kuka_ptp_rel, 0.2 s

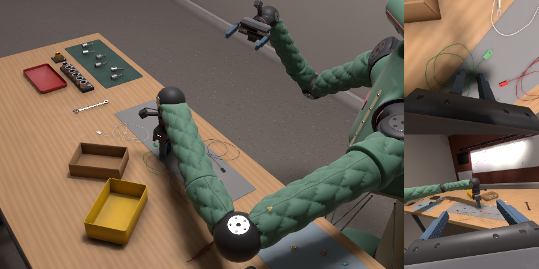R joints 28 39 -1 133 -79 62 -23, 604 -180 1104, 29 96 -7, 95 -28 10, 110. L joints 77 48 -73 108 -101 95 46, 770 217 865, 11 -2 -99, -20 -98 0, 28. Torso joints 533. Camera 385 1342 1857, 18 -77 -61, -97 -25 3

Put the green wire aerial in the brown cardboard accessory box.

L: GRIP(23.9)
